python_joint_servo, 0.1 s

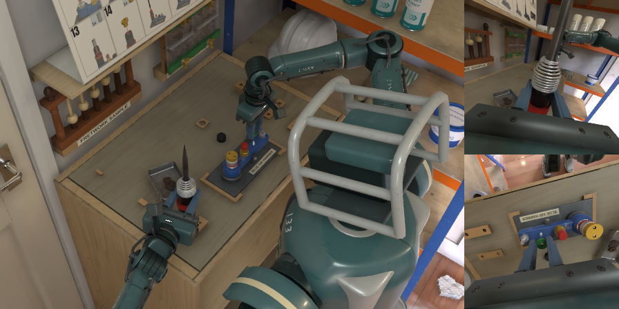R joints 110 58 -113 110 -81 82 -132, 429 -273 997, -1 0 -100, -2 100 0, 20. L joints 81 66 -100 133 44 6 31, 386 44 1088, 32 -94 -9, -95 -32 0, 35. Torso joints 418. Base. Camera -122 599 2101, 38 -53 -76, -79 -61 4
right.servo_j([1.926, 1.019, -1.975, 1.916, -1.422, 1.423, -2.311])
right.gripper.move(0.020)
left.servo_j([1.411, 1.157, -1.738, 2.313, 0.762, 0.109, 0.537])
left.gripper.move(0.035)
torso.move(0.418)
base.move(0.000, 0.000, 0.000)

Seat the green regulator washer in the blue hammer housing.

right.servo_j([1.898, 1.022, -1.983, 1.923, -1.446, 1.394, -2.304])
right.gripper.move(0.013)
left.servo_j([1.409, 1.159, -1.733, 2.315, 0.764, 0.109, 0.536])
left.gripper.move(0.026)
